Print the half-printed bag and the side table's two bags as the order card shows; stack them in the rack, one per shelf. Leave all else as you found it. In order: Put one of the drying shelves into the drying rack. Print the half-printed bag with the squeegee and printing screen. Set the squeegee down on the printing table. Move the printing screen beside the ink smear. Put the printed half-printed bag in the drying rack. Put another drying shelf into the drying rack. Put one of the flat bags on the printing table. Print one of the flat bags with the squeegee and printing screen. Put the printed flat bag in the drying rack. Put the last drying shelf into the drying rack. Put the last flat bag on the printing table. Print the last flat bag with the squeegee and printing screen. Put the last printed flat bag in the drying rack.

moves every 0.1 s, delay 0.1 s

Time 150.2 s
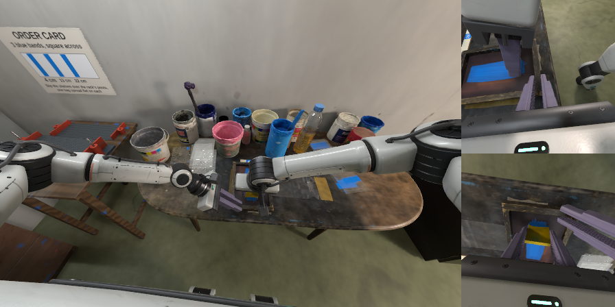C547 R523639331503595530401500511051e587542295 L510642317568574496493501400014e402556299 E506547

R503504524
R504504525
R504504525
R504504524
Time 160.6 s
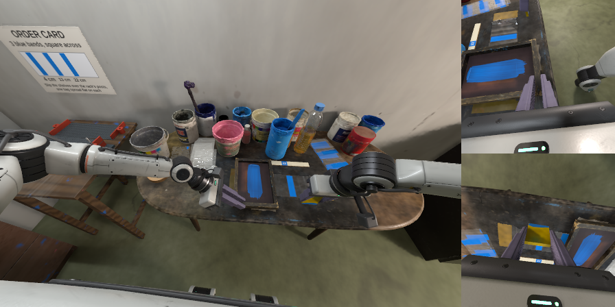C547 R571625315502596526400500509051e628532259 L512635316567574495493500400014e403551301 E506547

R500521499
R500524500
R500525500
R500521500 L500500500
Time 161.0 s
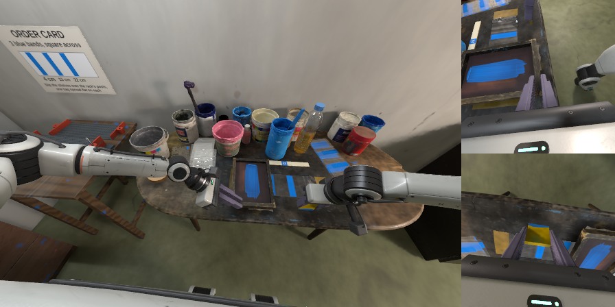C547 R571635314502597526400500509051e627536260 L510635316567574495493500400014e400551299 E506547

R500514500500500500500e496503506
R500507500
hold
hold
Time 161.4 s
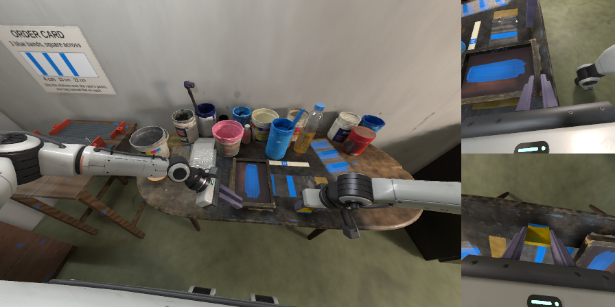C547 R571640314502597526400500508051e626538262 L510635316567574495493500400014e401551299 E506547

hold
R500499500502500499500
R500500500504500499500
R500502500503500500500
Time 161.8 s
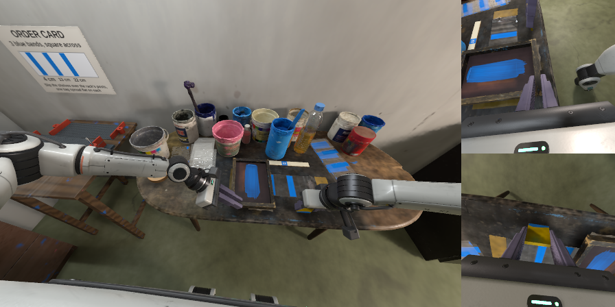C547 R571640314503596528400500508051e626538262 L510635316567574495493500400014e401551299 E506547

R500503500501500500521
R500502500
hold
hold
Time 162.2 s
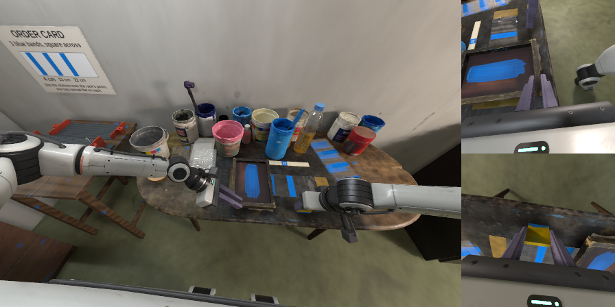C547 R571641314503595530400500509051e626539262 L510635316567574495493500400014e401551299 E506547

hold
hold
R500498499
R500488497
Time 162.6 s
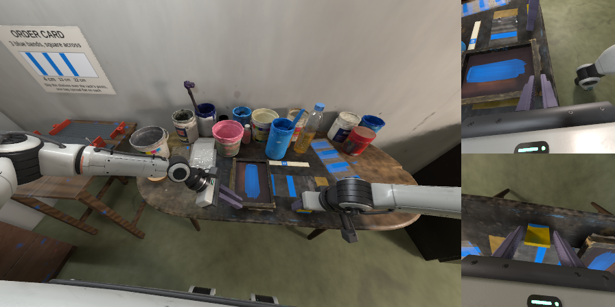C547 R571641314503595530400500508072e626539262 L510635316567574495493500400014e401551299 E506547

R500477496
R500469495
R502466498499500500500
R511475511495500500500
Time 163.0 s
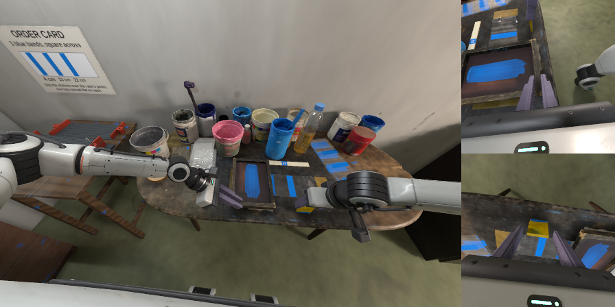C547 R571628312503596529400500508072e629534257 L510635316567574495493500400014e401551299 E506547

R519487526491501501500
R522496535489501501500
R522499537489501501497
R522501537489501501500
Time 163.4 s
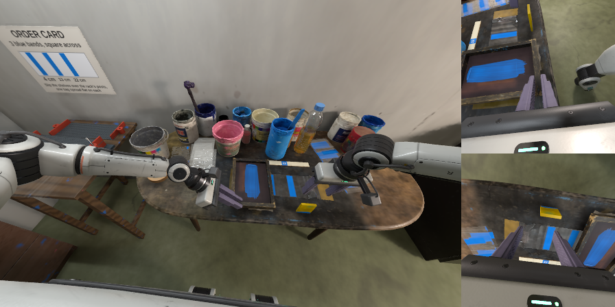C547 R579624324502599516400500509072e627531260 L510635316567574495493500400014e400551299 E506547

R522504535489501501468
R518514529492501501500
R513523521495500500473
R508524511497500499500e487510514
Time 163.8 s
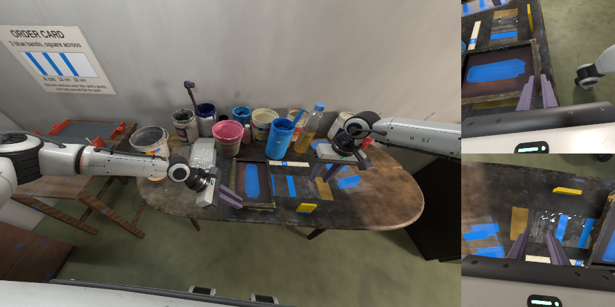C547 R588630338499600500401499510021e617535274 L510635316567574495493500400014e401551299 E506547

R503519504
R501509501
hold
hold
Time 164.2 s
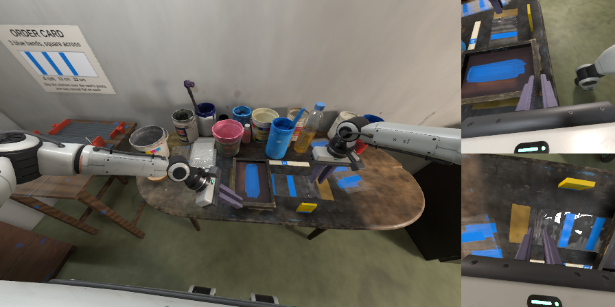C547 R589634339500600499401500510022e615536276 L510634316567574495493500400014e400551299 E506547

hold
R500512500
R500523500
R500523500
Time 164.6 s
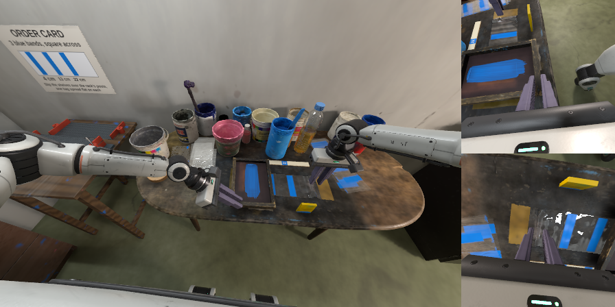C547 R589638339500600500401500511022e615537277 L510634316567574495493500400014e400551300 E506547

R500517500
R500512500
R500509500
R500505500
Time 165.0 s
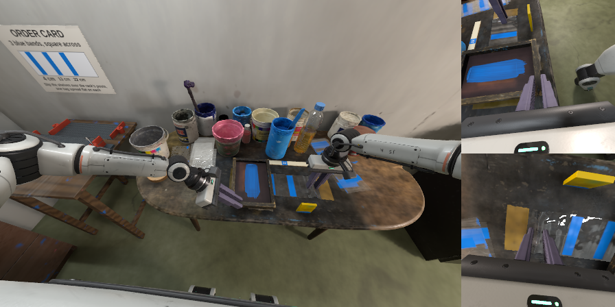C547 R589645339500600500401500511021e613542278 L510634316567574495493500400014e400551299 E506547

R500503499500500500490
R500503499500500500490
R500503499500500500490
R501503499500500500492
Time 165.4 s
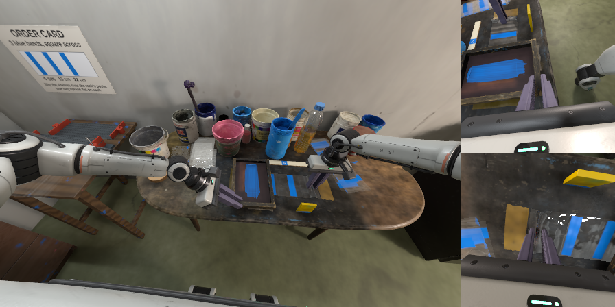C547 R589645340500600500401500510011e613542278 L510634316567574495493500400014e400551300 E506547

R501503499500500500494
R501503499500500500494
R501503499499500500494
hold
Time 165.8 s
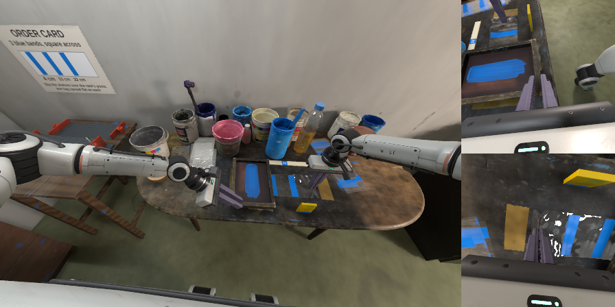C547 R589645340500600501401500510002e613542278 L510634316567574495493500400014e400551300 E506547

hold
hold
hold
hold
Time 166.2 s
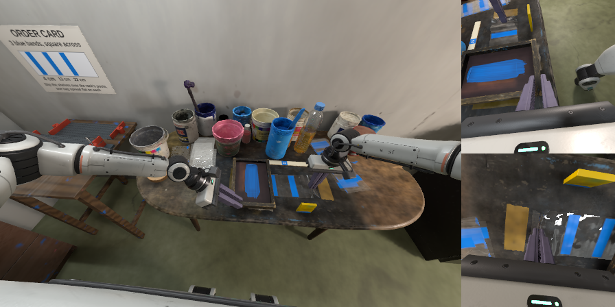C547 R589645340500600500401500510002e613542278 L510634316567574495493500400014e400551300 E506547

hold
hold
hold
hold
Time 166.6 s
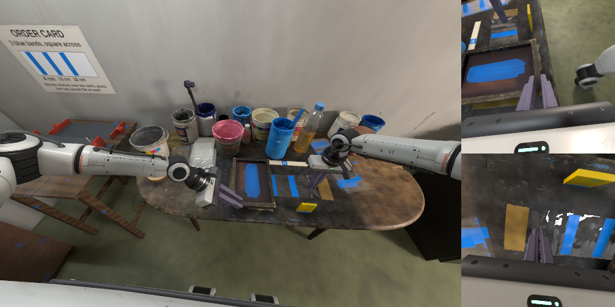C547 R589645340500600500401500510002e613542278 L510634316567574495493500400014e400551300 E506547

hold
hold
hold
hold
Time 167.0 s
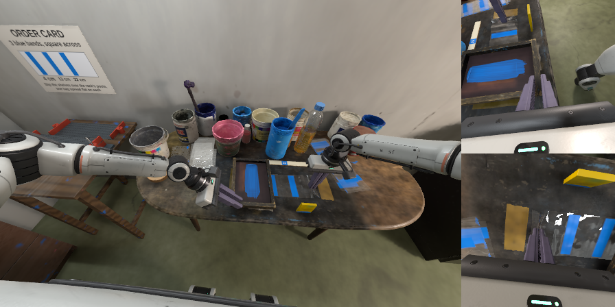C547 R589645340500600500401500510002e613542278 L510634316567574495493500400014e400551300 E506547

hold
hold
hold
hold
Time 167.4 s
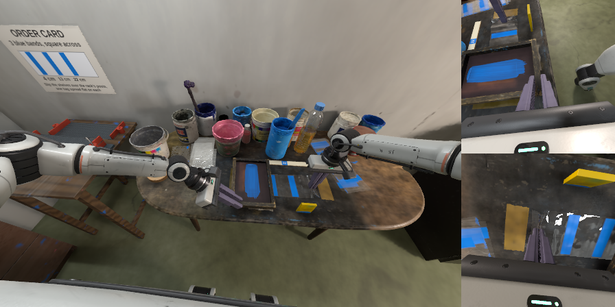C547 R589645340500600500401500510002e613542278 L510634316567574495493500400014e400551300 E506547

hold
hold
hold
hold
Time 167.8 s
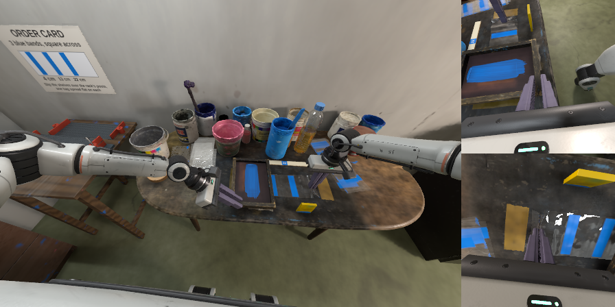C547 R589645340500600500401500510002e613542278 L510634316567574495493500400014e400551300 E506547

hold
hold
hold
hold
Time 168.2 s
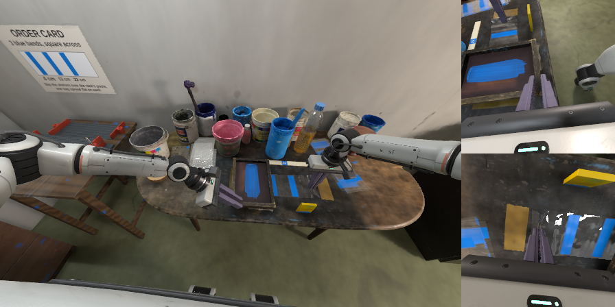C547 R589645340500600500401500510002e613542278 L510634316567574495493500400014e400551300 E506547

hold
hold
hold
hold
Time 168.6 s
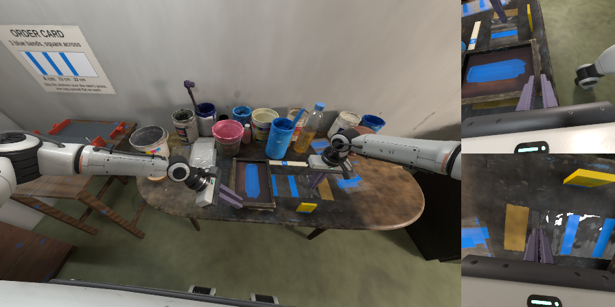C547 R589645340500600500401500510002e613542278 L510634316567574495493500400014e400551300 E506547

hold
hold
hold
hold
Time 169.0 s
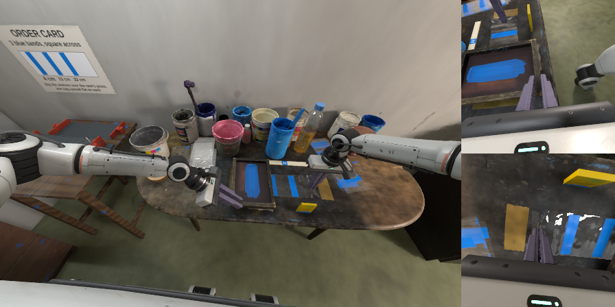C547 R589645340500600500401500510002e613542278 L510634316567574495493500400014e400551300 E506547

hold
hold
hold
hold
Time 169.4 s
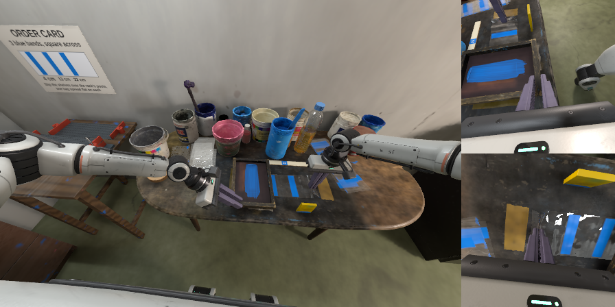C547 R589645340500600500401500510002e613542278 L510634316567574495493500400014e400551300 E506547

hold
hold
hold
hold
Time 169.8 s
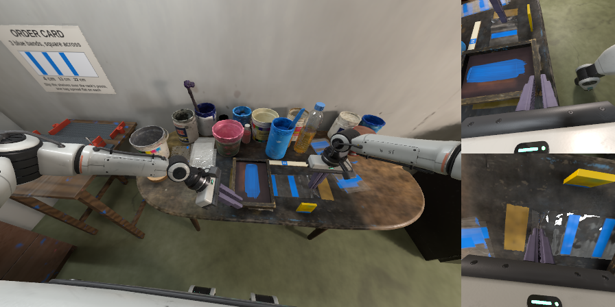C547 R589645340500600500401500510002e613542278 L510634316567574495493500400014e400551300 E506547

hold
hold
hold
hold
